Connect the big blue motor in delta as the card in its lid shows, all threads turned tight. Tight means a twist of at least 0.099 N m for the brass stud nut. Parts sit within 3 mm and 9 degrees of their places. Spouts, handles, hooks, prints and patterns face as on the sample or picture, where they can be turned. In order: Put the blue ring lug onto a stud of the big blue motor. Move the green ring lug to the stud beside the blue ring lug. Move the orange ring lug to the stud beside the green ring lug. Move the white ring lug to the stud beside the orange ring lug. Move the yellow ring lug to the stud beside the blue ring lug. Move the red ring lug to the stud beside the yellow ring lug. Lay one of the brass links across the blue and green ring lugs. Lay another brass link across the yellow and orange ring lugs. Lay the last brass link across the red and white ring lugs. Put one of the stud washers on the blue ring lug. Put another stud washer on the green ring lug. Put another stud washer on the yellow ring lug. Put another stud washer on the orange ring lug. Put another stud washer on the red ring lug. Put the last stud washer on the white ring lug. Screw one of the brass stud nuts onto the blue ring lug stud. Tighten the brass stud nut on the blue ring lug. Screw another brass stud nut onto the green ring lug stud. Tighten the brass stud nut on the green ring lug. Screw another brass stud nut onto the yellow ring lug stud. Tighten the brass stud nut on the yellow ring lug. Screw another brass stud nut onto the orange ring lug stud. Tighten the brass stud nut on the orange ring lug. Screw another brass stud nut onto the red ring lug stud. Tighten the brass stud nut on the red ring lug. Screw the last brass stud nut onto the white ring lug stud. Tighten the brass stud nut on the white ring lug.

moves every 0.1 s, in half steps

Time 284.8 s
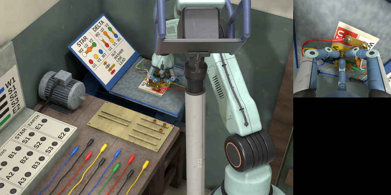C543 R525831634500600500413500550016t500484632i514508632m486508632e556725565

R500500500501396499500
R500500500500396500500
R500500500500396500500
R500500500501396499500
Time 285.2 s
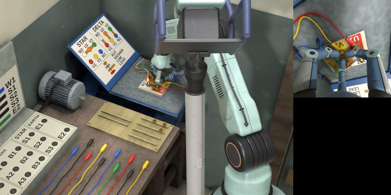C543 R525831634500600500404500473016t500484632i513508632m486508632e556725565

R500500500501398499500
R500500500501400499500
R500500500500416500500
R500500500500436500500
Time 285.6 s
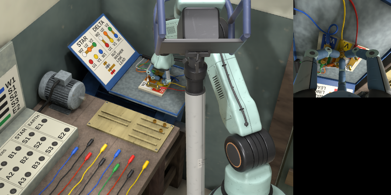C543 R525831634500600500446500416016t500484632i513508632m486508632e556725565

R500500500500464500500
R500500500500488500500
hold
hold
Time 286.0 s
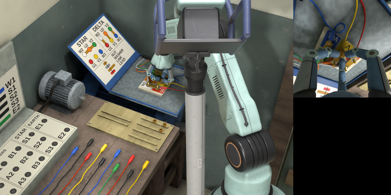C543 R525831634500600500461500408016t500484632i513508632m486508632e556725565

R500500500500502500500t500505500i496498500m504498500
hold
R500500500500506500500i496497500m504498500
R500500500500512500500t500499500i496497500m504498500
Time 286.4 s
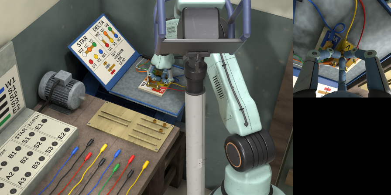C543 R525831634500600500459500409008t500488632i510506633m489506633e556725565

R500500500500530500500t500499500i500499500m502499500
R500502500500552500500t500506496i492495494m508495494
R500502500500574500500t500513492i484491486m516491486
R500502500500590500500t500517487i479488479m521488479
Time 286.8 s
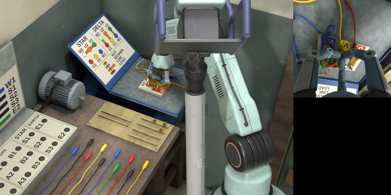C543 R525831634500600500428500431007t500488632i510506633m489505633e556725565

R500502500499596501500
R500502500499598501500
R500502500499600501500
R500502500499600501500
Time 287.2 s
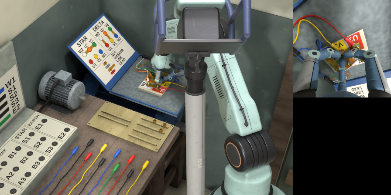C543 R525831634500600500400500499007t500489632i510506633m489505633e556725565

R500502500500598500500
R500502500500598500500
R500502500499598501500
R500502500499600501500
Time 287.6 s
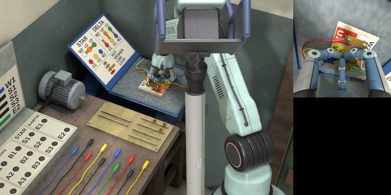C543 R525831634500600500426500567007t500489632i510506633m489506633e556725565

R500502500499600501500
R500502500499600501500i480486480m522489480
R500502500499598501500
R500502500500598500500
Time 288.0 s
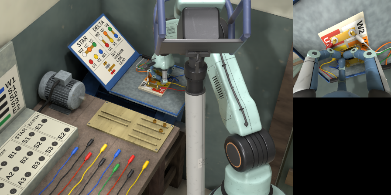C543 R525831634500600500493500600007t500489632i510506633m489506633e556726565

R500502500500598500500
R500502500500600500500
R500502500499598501500
R500502500500598503500
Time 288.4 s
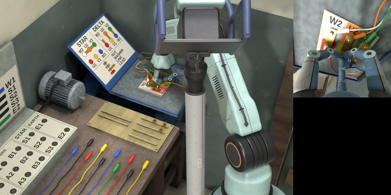C543 R525831634500600499563500578007t500489632i510506633m490506633e556726565

R500502500501600501500
R500502500500596500500m522490480
R500502500500582500500
R500502500500562500500
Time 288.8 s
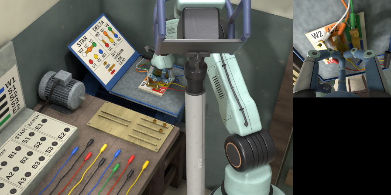C543 R525831634500600500598500519008t500488632i511506633m490506633e556725565

R500502500500536500500
hold
hold
R501502501499528501500
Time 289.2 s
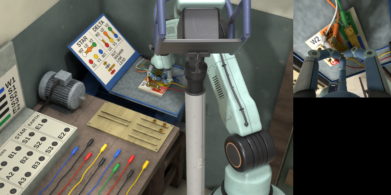C543 R525831634500600500600500504009t500488633i512505633m491507633e556725565

R501502501499550501500
R501504501500538500500
hold
Rt500517486i476490479m520486480
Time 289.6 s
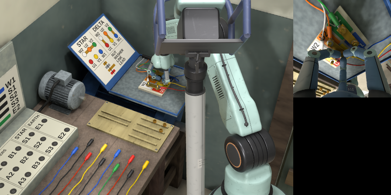C543 R525831634500600500598500479009t500488633i513504633m491509633e556725565

hold
R501504501500504500500
R501504501500528500500
R501504501500546500500
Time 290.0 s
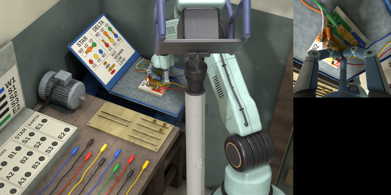C543 R525831634500600500595500470010t500488633i513503633m492509633e556725565

R501502501499534501500t500517485i475492479m519484480
hold
hold
R500502500500526500500i474494479m518482480
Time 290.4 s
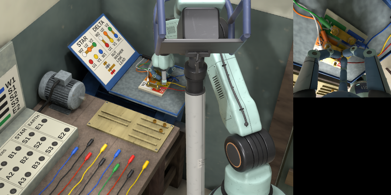C543 R525831634500600500590500456010t500488633i513503633m492510633e556725565

R500502500500550500500
R500502500500536500500
R500502500500512500500i474495479m516481480
hold
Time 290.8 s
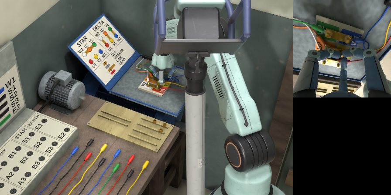C543 R525831634500600500576500435008t500489632i512503633m492510633e556725565

hold
R500502500500494500500t500513490i482493486m515487486
R500502500500488500500t500505497i493498496m505494496
R500502500500468500500t500499500i501500500m499501500
